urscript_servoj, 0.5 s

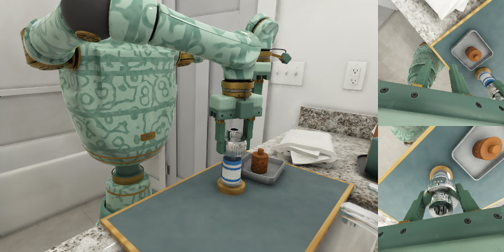R joints 107 7 -108 80 -103 90 -112, 490 0 123, 0 0 -100, 42 91 0, 58. L joints 110 51 -97 117 135 -109 140, 417 220 190, 0 0 -100, 64 -77 0, 36. Torso joints 364. Base. Camera 781 -445 323, -67 68 -28, 71 70 1
servoj([1.8652, 0.1280, -1.8843, 1.4014, -1.7904, 1.5770, -1.9580]) # right
rq_move(120) # right
servoj([1.9269, 0.8983, -1.6961, 2.0373, 2.3578, -1.9061, 2.4396]) # left
rq_move(173) # left
set_torso([0.364])
set_base([0.000, 0.000, 0.0000])

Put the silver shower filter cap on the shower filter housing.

servoj([1.8472, 0.1208, -1.8924, 1.3973, -1.8005, 1.5611, -1.9456]) # right
rq_move(143) # right
set_base([0.000, 0.000, -0.0002])
